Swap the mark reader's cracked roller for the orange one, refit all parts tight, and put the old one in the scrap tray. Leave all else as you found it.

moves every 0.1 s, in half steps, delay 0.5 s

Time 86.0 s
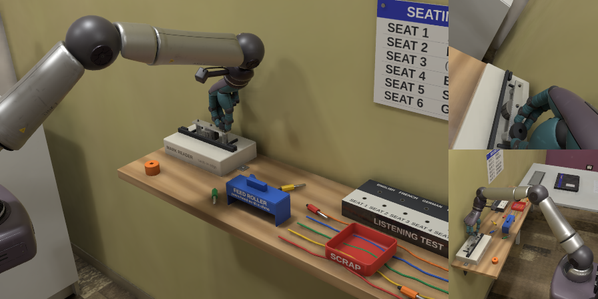C527 R491648582501600500440501580018t515529624i524563626m506562625r490543556l478542551e439576514

hold
hold
hold
R496498497
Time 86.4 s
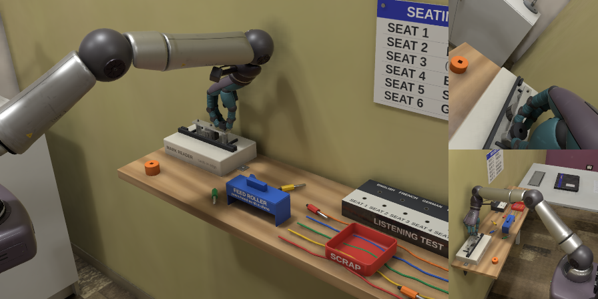C527 R491648582501600501431500572018t514530624i524563626m506563625r490543556l478542551e441580516

hold
hold
hold
R498490498
R498480498
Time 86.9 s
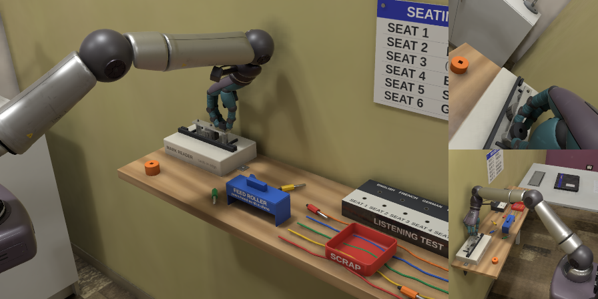C527 R491648581500600500431500572018t514530624i524563626m506563625r490543556l478542551e441580516

R495470495500502500500
R489468491500508500500
R475478477500520500500t502515496i498491497e469442474
R461492463500532500500
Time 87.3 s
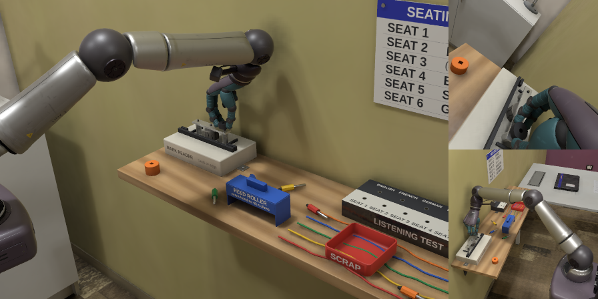C527 R491647581500600500431500572018t514530624i524563626m506563625r490543556l478542551e441580516

R450510451500542500500
R446526449500544500500
R455550458500536500500
R469568472500524500500
